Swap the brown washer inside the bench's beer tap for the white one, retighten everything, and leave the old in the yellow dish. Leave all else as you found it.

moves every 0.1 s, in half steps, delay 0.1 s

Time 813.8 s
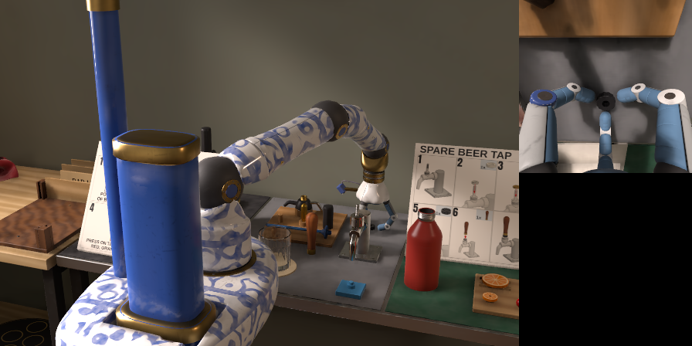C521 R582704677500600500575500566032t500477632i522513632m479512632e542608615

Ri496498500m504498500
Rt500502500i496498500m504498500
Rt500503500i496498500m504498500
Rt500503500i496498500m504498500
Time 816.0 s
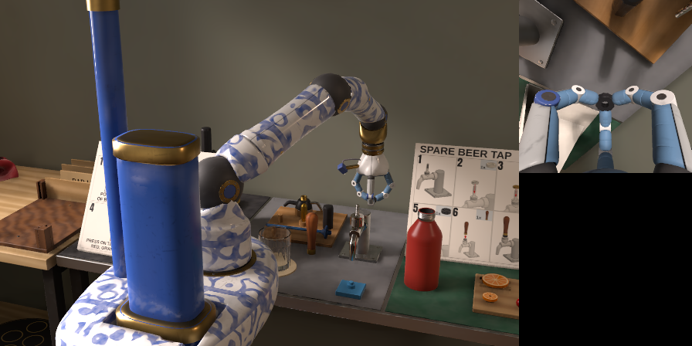C521 R581680675506600506518493598020t500480632i516509632m486508632e542590607

R490426474500404486500
R489432468496404487500i494496497
R487438459494404487500
R484448453492404488500
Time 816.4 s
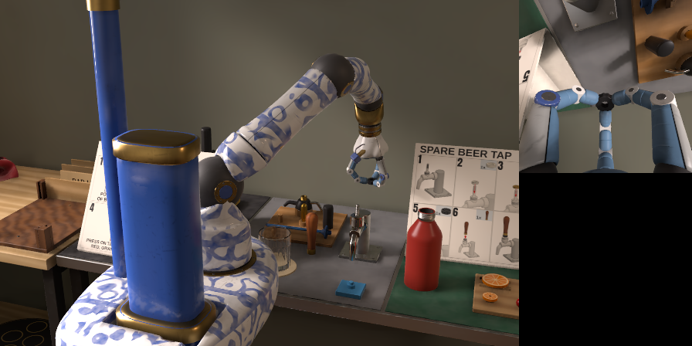C521 R579663668511599512442497582020t500480632i516509632m485508632e541575591

R481454446490404490500
R480464442488404490500e499472435
R479474435488404490500e500476431
R477484431487404494500e501482433
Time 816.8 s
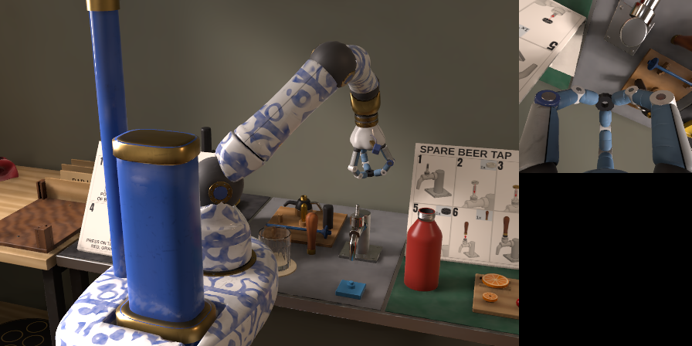C521 R575656656511599511404508525020t500480632i516509632m485508632e540567577

R476492429484404497500e505488438
R474498429482402501500e508498441
R474502427483404503500e510504441
R473504420485404506500e509506437
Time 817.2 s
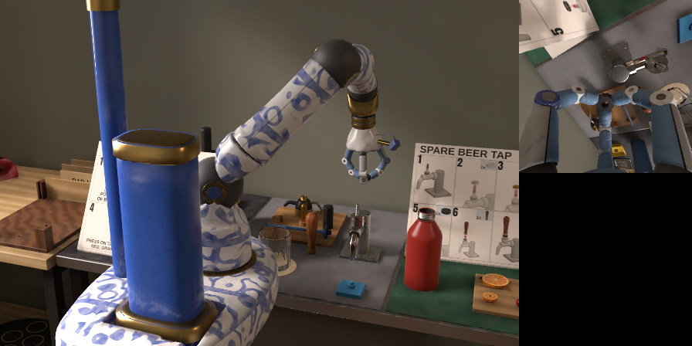C521 R569655641506600506411509456020t500480632i516509632m485508632e541566564

R472506416486406508500e509508435
R473510420488416508500e507510436
R477516431493432507500e506512442
R485522457497456504500
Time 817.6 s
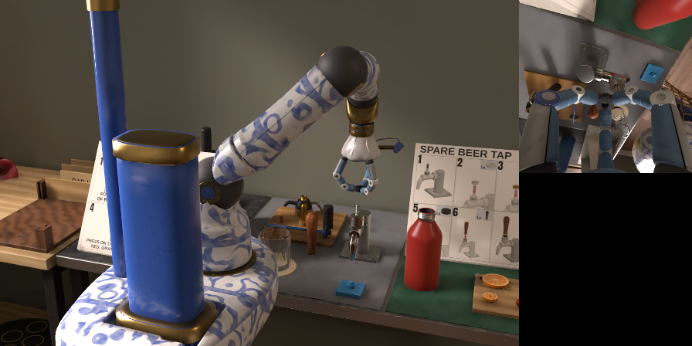C521 R564656626501600501447501415020t500480632i516509632m485508632e542567553

R493526483498478502500
R496518497
R500506500
hold
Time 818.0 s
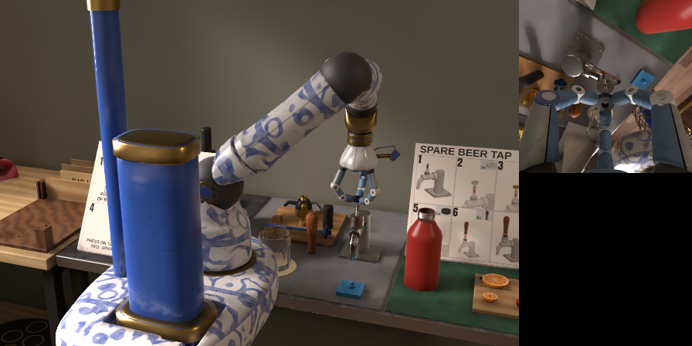C521 R562661622500600500461500408020t500480632i516509632m485508632e543569549

hold
hold
hold
R500502500
R502504500
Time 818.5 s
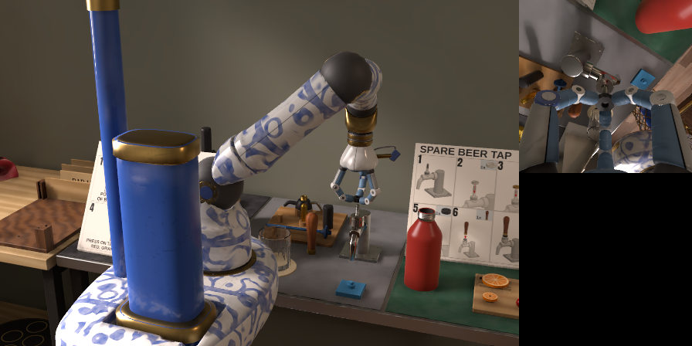C521 R562660622500600500461500408020t500480632i516509632m485508632e543569549

R502506500
R500506500
R498506500i494496496m505497497
hold
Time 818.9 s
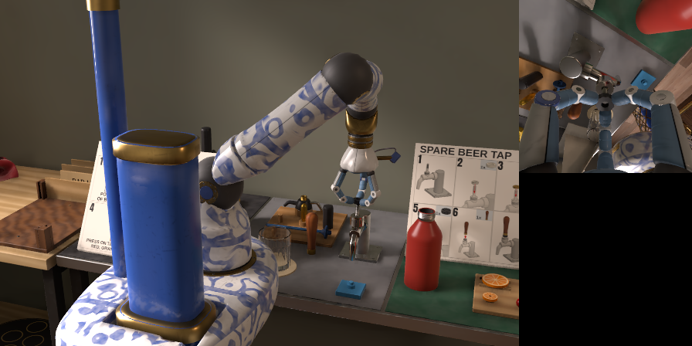C521 R562662622500600500461500408020t500480632i516509632m485508632e544569549

R500502500
R500504500
R500504500
R500504500
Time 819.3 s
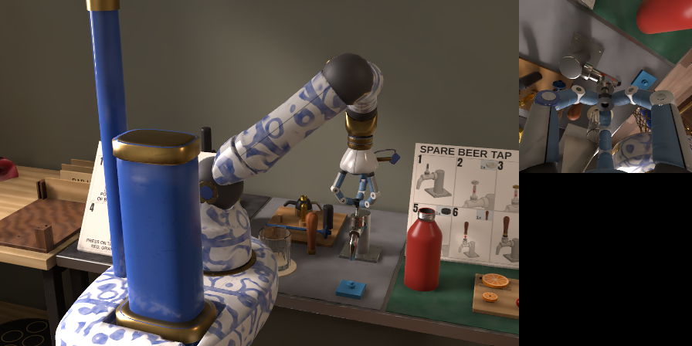C521 R562663622500600500461500408020t500480632i516509632m485508632e544570549

R500504500
R500508500
R500510500
R500512500
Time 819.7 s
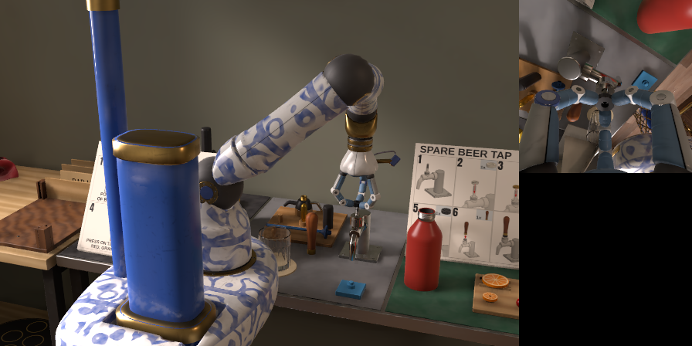C521 R562664622500600500460500408020t500480632i516509632m485508632e544570550

R500510500
R500510500
R500508500
R500508500
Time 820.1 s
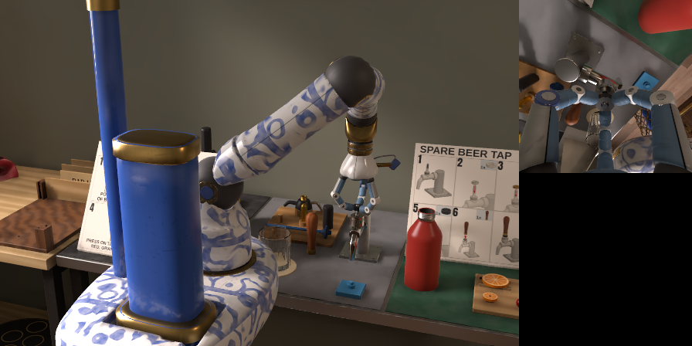C521 R562666622500600500461500408020t500480632i516509632m485508632e545571550

R500506500
R500506500
R500504500
R500506500
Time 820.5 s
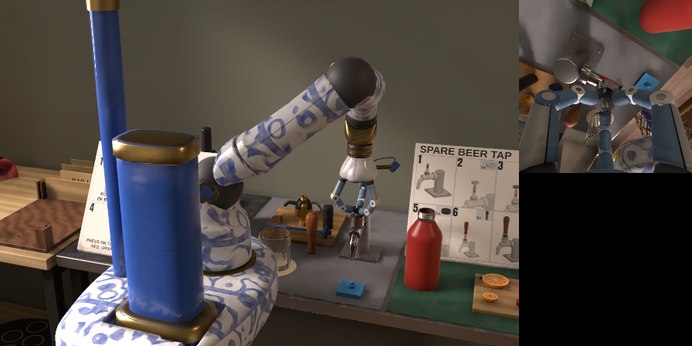C521 R562668622500600500461500408020t500481632i516509632m485508632e545571550

R500500500
hold
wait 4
R500500500500502500500
R500500500500516500500t500505498i494494496m506496497
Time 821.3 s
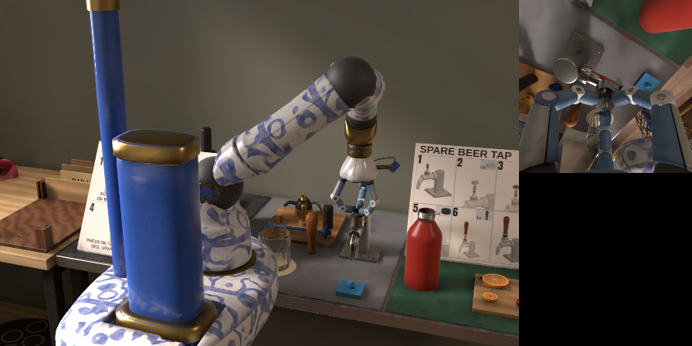C521 R562667622500600500461500408020t500481632i516509631m485508631e545571550

R500500500500534500500i493494495
R500500502500566500500m507496496
R500502502500596500500t500506497m506496496
R500500502500610500500i492496495
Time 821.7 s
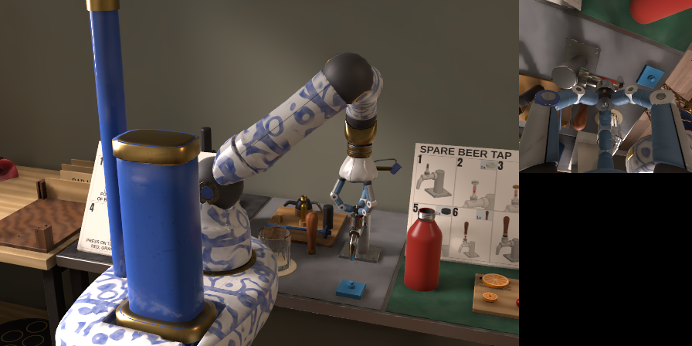C521 R562668622500600500439500421020t500480632i516508631m486508632e544569552

R500500502500612500500
R502500502498612500500e475474528
R502500502498612500500
R502500502498612500500
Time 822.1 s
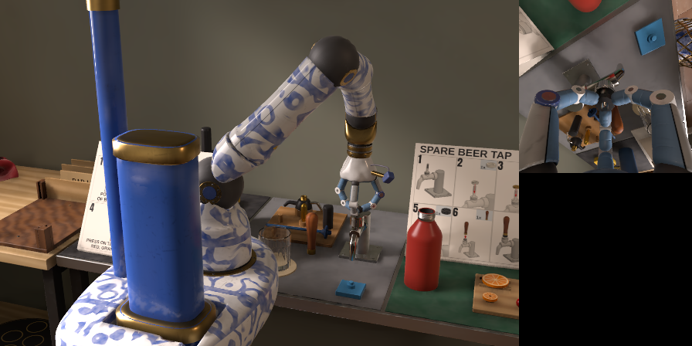C521 R562668622500600500401500490020t500481632i516508631m486508631e538562558

R502500502500612500500
R502500500500612500500
R500500500498610500500e478484525
R500502500498610500500
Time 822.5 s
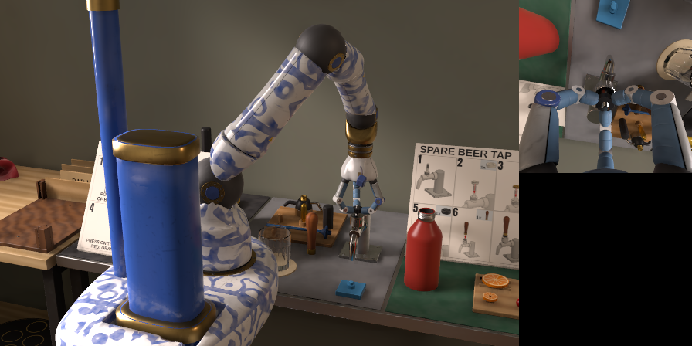C521 R563668622500600500432500573020t500481632i516509631m486508631e531557566

R502502500500612500500
R500500500500612500500
R500500500498612500500
R500502500498612500500
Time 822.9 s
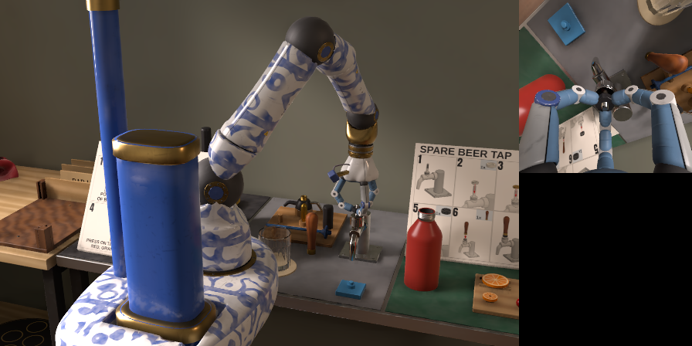C521 R563668622500600500496500600020t500481632i516508631m486508631e527555570

R500500500500612500500e484494520
R500500500500612500500
R500502500498612500500
R500500500498612500500
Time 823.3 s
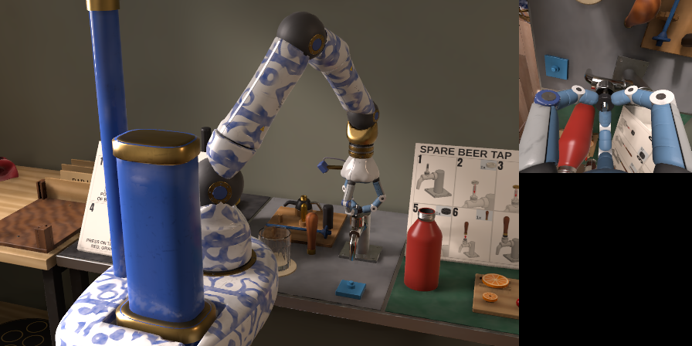C521 R563668622499600500577500564020t500481632i516508631m485508631e522553576

R500500500500612498500
R500502500500612498500
R498500500500612500500e487498514
R498500500498612500500
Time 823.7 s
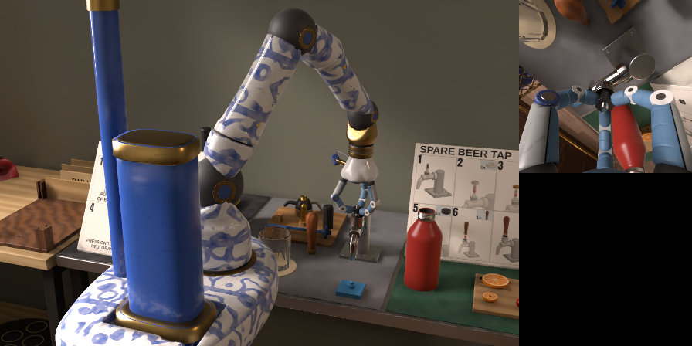C521 R563668622500600500600500498020t500481632i515508631m485508631e519552579

R498502500498612500500
R498502500498612500500
R498500500500612500500
R498500502500612500500
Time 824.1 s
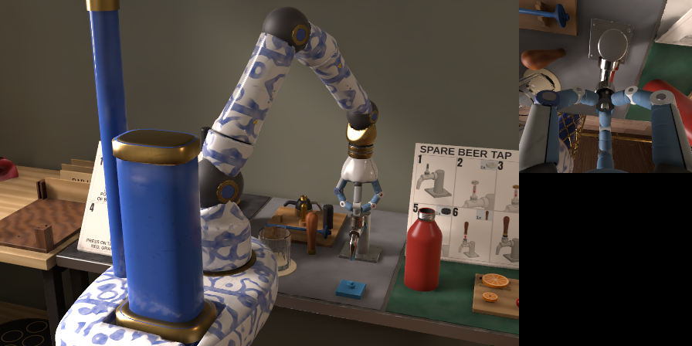C521 R563668622500600500567500426020t500481632i516509631m485508631e516552583

R498502502498610500500
R500502502498612500500e489500516
R500502502498612500500
R500502502498612500500
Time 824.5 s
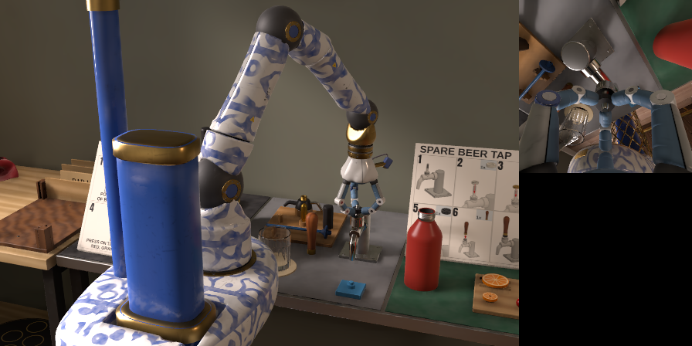C521 R563668622499600500492500400020t500481631i516509631m485508631e513551587

R499500504498604500500
R500500502500566498500
hold
R500502502500504500500
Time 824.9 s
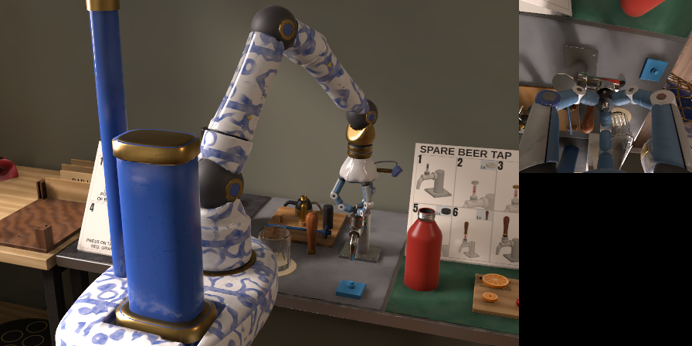C521 R562668622500600500430500428020t500481631i516509631m486509631e510552590

hold
Rt500503498i494497497m505496497
R500500502500498500500t500501499i498499499m502498499
R500500500500494500500t500499500i501500500m499500500
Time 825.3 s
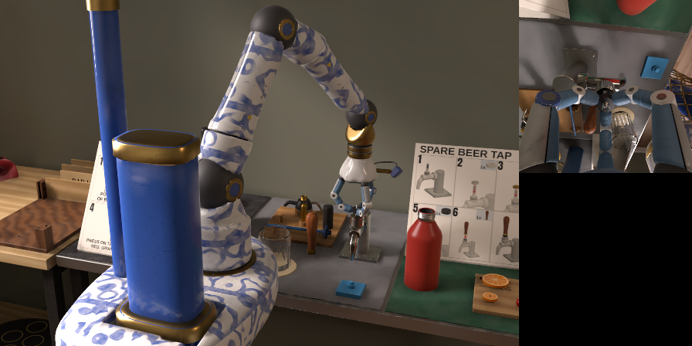C521 R562668622500600501429500430020t500481631i516509631m486509631e510552590

R500502500498490500500t500499500i501500500m499501500
R500502500498480500500t500498500i501501500m498501500
R500500500500446500500t500498500i502501500m498501500
R500500500502410500500t500496500i503501500m497502500e516498480
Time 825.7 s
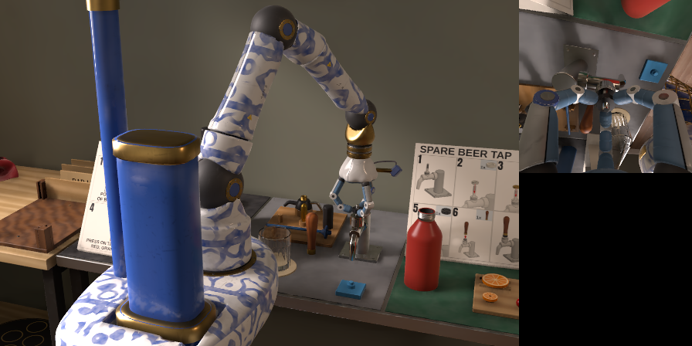C521 R562668622500600500444500417025t500479632i518511632m484510632e511552590

R500500500502390500500t500498500i503501500
R502500500500388500500m498501500
R500500500500386500500i500501500m497501500
R500500500500388502500t500499501m498501501
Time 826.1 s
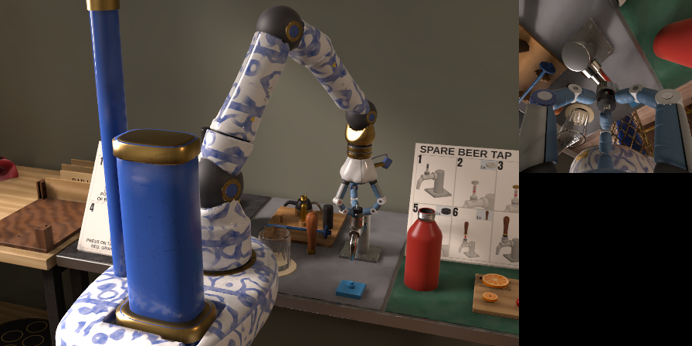C521 R562668622500600500511500401030t500477632i521512632m482511632e513551586

R500498500502388502500i500500501m498501501e518502477
R500498500502388500500
R500500498502388500500
R500500500500386500500
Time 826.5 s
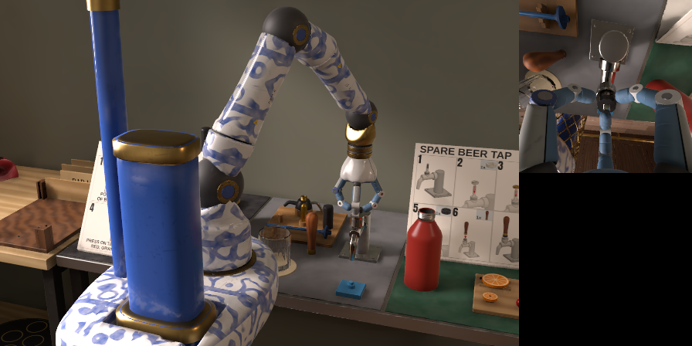C521 R562668622500600500580500440032t500476633i521512633m479512632e516551582

R502500500500386500500
R500500500500388500500e520504477
R500500500500388502500
R500500498500388502500
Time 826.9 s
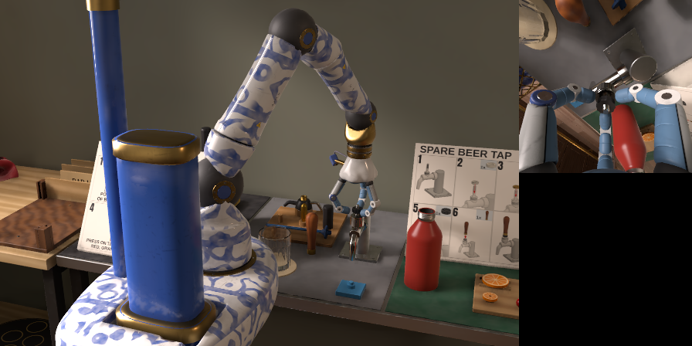C521 R562668622500600500598500518032t500476633i521512633m479512633e520552578

R500500500502388500500
R500500500502388500500
R500500500500386500500
R502500500500388500500
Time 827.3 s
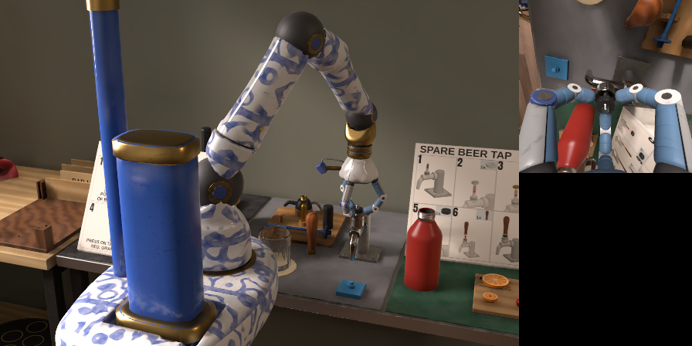C521 R563668622500600500545500589032t500476633i521512633m479512633e524553573

R500498500500388500500e525512472
R500498498500388502500
R500500498500386502500
R500500500502386500500
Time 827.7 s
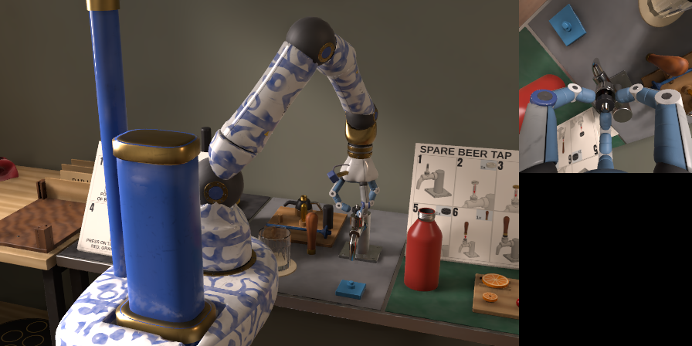C521 R563668622500600500475500597032t500476633i521512633m479512633e528555569

R500500502502388500500
R500500500500388500500
R500500500500388500500e529522471
R500500500500388500500
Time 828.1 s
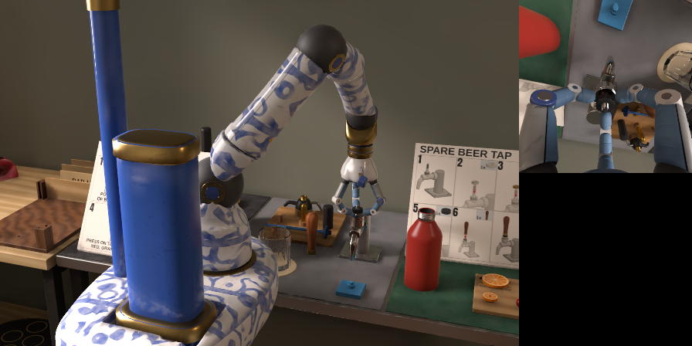C521 R563668622500600500412500547032t500476633i521512633m479512633e533558563

R500500500500388500500
R500500500500388500500
R500500500502388500500
R500500498502392502500t500503500i497499500m502499500e530534469
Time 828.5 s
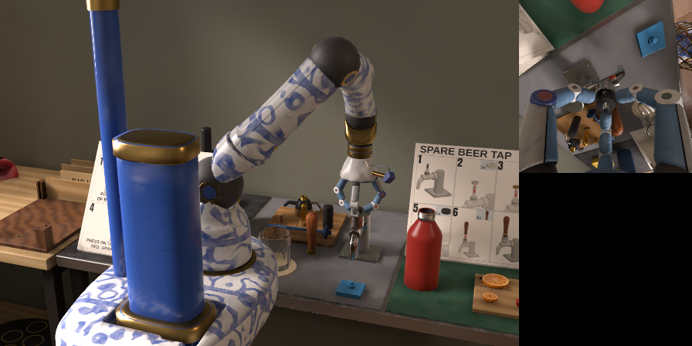C521 R563668622500600500405500468032t500476633i521512633m479512633e539563557

R500500498500422500500t500506500i495498500m504497500
R500500500500452500500i495498500
R498500502500476500500t500504500i495497500m504497500
R500500500500488500500t500499500i495497500m504498500
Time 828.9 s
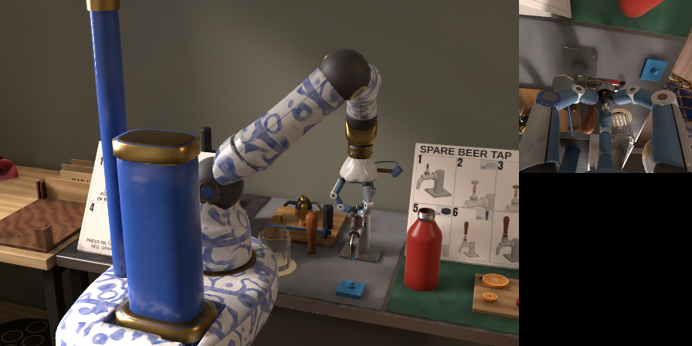C521 R563668622500600500433500426023t500481633i517510633m483510633e543568553

R500500500500498500500i499499499m501500499
R500500500500510500500t500502498i496497497m504498497
R500500502500548500500t500505497i494496495m507497495
R500500502500586500500t500506497i492495494m508496495
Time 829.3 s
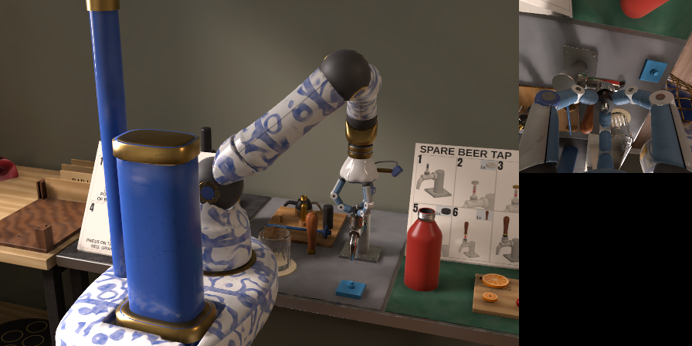C521 R563668622500600500425500434021t500481632i516509633m484509632e542567553

R500500502500604500500t500504498i493497495m506496496e478474525
R500498500500610500500i492497495m506495496
R500498500498610500500t500504498i491496495m507495496
R500498500498610500500t500505497m508495495
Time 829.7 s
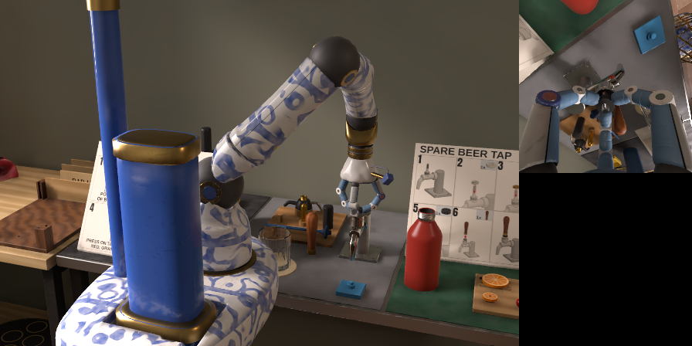C521 R563668622500600500400500506020t500481632i515508632m484509632e537561559

R500498500500608500500i491496495
R500500500500608500500m507495495e478482525
R500498500498610500500
R500498500498610500500
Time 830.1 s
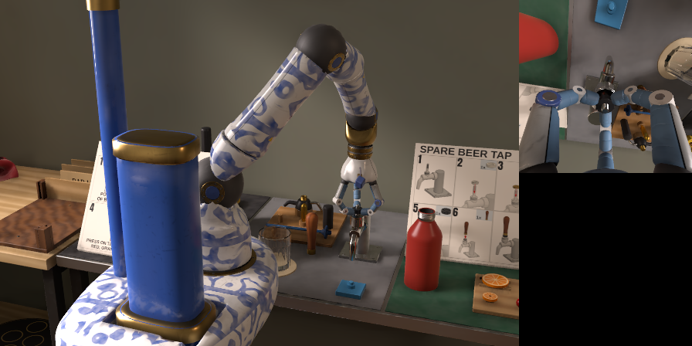C521 R563668622500600500434500575020t500482632i515508632m485509632e531557565

R500500500500610500500
R500498500500610500500
R500498500500610500500e480490521
R500500500498610500500
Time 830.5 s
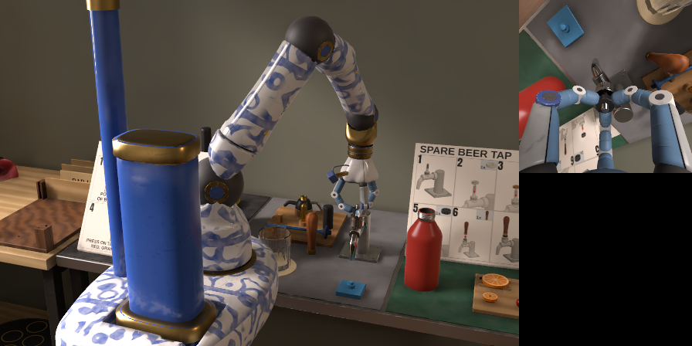C521 R563668622500600500508500600020t500481632i515508632m484509632e527554571

R500498500498610500500
R500498500500608500500
R500498500500610500500
R500498500498610500500
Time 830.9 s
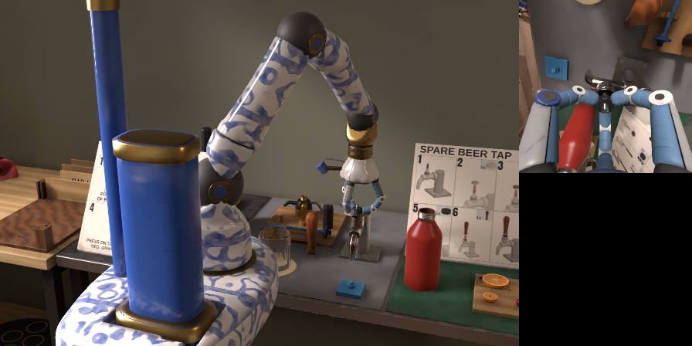C521 R563668622500600500570500571020t500481632i515508632m484509632e523553574

R500500500498610500500e485496516
R500500500500608498500
R500498500500610498500
R498498500498610500500
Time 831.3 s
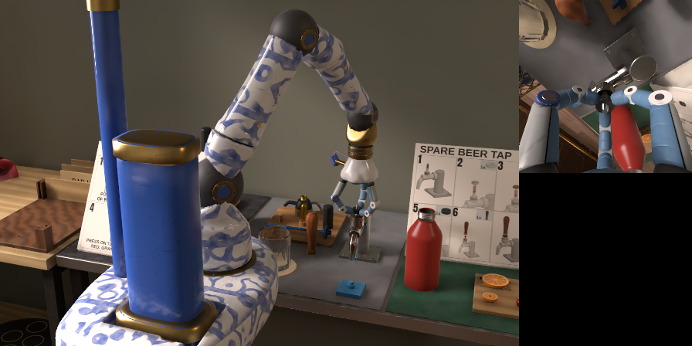C521 R563668622500600500600500499020t500481632i515508632m484509632e520552578

R498498502498608500500
R500498502500608500500i491497494
R500500502500610500500
R500500502498610500500e489498514
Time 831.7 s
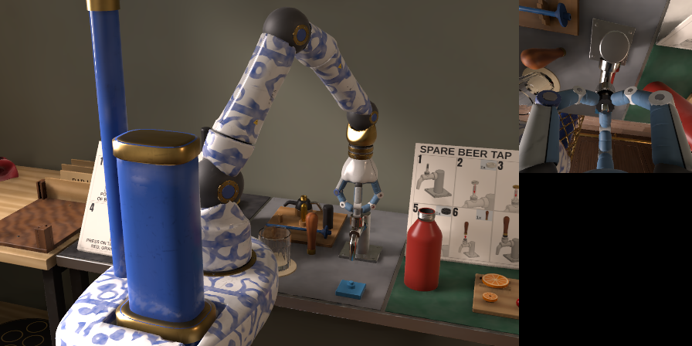C521 R563668622500600500569501428020t500482632i515509632m484509632e517552583

R498498502498610500500
R498498502500610498500
R500498502498608498500
R500498502498608500500
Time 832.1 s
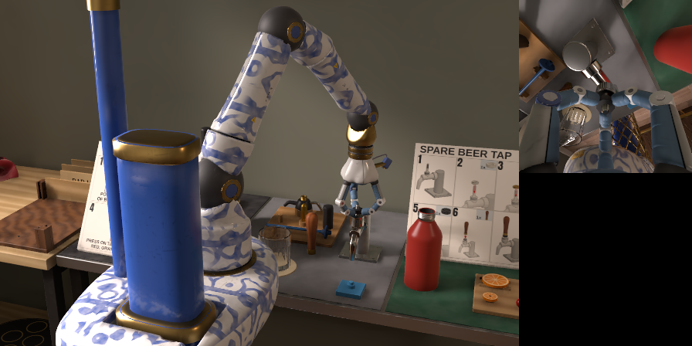C521 R563668622500600500496500400020t500482631i515510632m484509632e514552586

R500500502500608500500
R500500502500602500500
R500498502498566500500
hold
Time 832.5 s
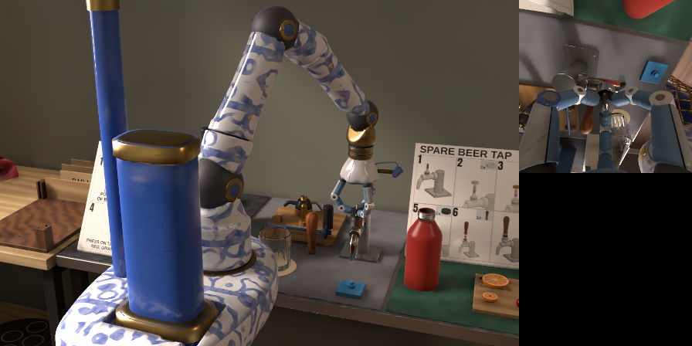C521 R563669622500600501430500429020t500482631i515510632m484509632e511552590

R500498502500504500500
hold
hold
R500498502500496500500t500503498i493497496m507496496
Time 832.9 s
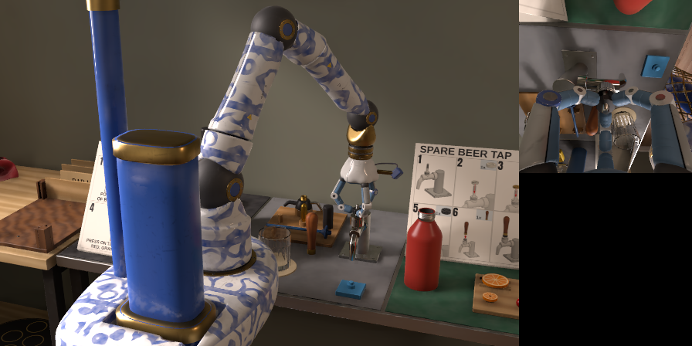C521 R563669622500600500426500433020t500482631i515510632m484509632e511552591

R500498502500494500500t500501500i498499499m502499499
R500498502500490500500t500499500i501500500m499500500
R500498502500480500500t500499500i501500500m499501500
R500500502500448500500t500498500i501501500m498501500
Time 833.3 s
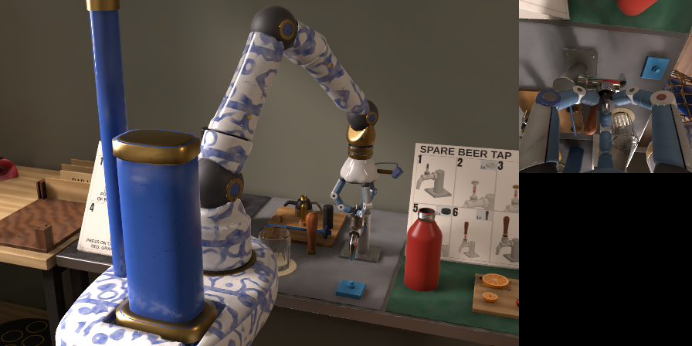C521 R563668622500600500429500429022t500481632i516511633m483510632e511552591

R500500500500414500500t500497499i501501499
R500500500500398500500t500496500i503501499m497502500
R500500500500394500500
R500500500500396500500i503501500
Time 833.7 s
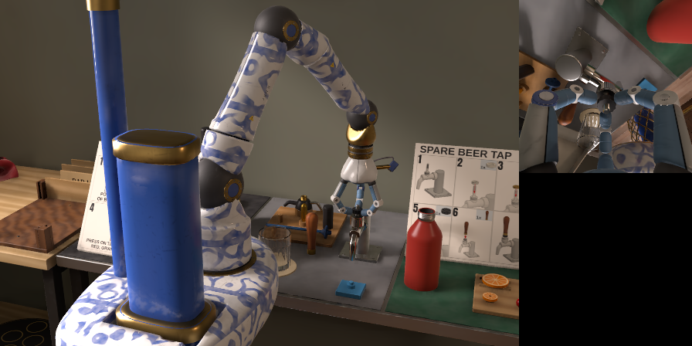C521 R563668622500600500492500400029t500477632i519512632m481511632e513552588

R500500500500396500500t500499500i502500500m499501500
R500500498502396500500t500499500m499500500e518500477
R500500498502394502500t500499501m499500500
R500500498500394500500
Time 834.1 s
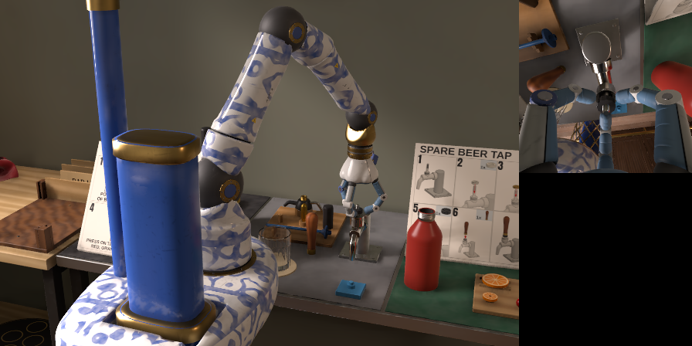C521 R563668622500600500563500423032t500476632i521512632m479512632e516552584

R500500500500396500500
R500500500500396500500
R500500500502396502500
R500500500502396502500
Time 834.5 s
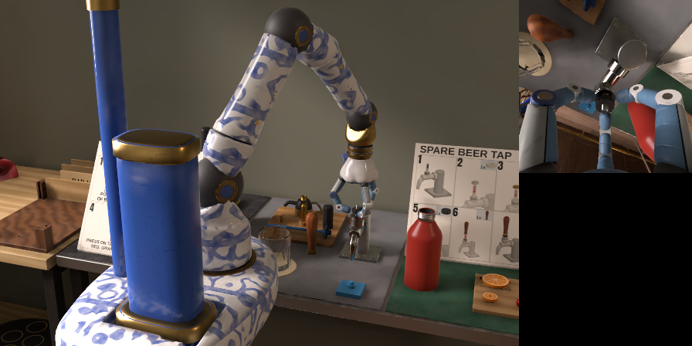C521 R563669622500600500598500479032t500476633i521512632m479512632e518552582

R500498500500396500500e518504477
R500498500500396500500
R500500500500396500500
R500500500502396500500
